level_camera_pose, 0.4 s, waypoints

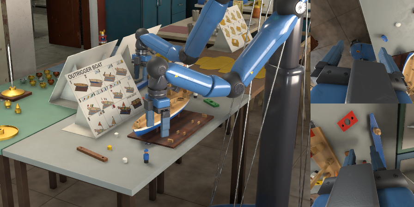R -78 805 2577, -5 100 -8, -83 1 56, 40. L 7 709 1665, 0 100 0, -49 0 87, 94. Base. Camera 901, 0 35 94, 100 0 0
R481701894495600492417501556040 L502677666500600500451500587094 B500500500

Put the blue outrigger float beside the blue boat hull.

R477708918500600500410500543040
